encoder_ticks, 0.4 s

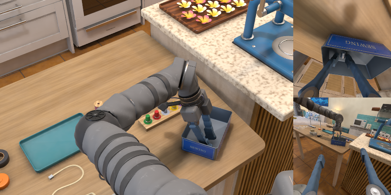R joints -25 34 21 124 -90 69 -106, 400 -249 146, 53 83 -18, 82 -45 34, 124. L joints 73 32 -88 79 -107 88 78, 553 108 26, -17 -33 -93, 88 -48 0, 23. Camera -195 350 935, 72 -6 -69, -10 -99 -2
1760,2434,2291,3456,1021,2834,839,124,2877,2413,1047,2941,828,3047,2938,23

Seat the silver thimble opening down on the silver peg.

1761,2434,2291,3456,1021,2834,840,124,2802,2405,1122,2752,1023,3107,2681,10
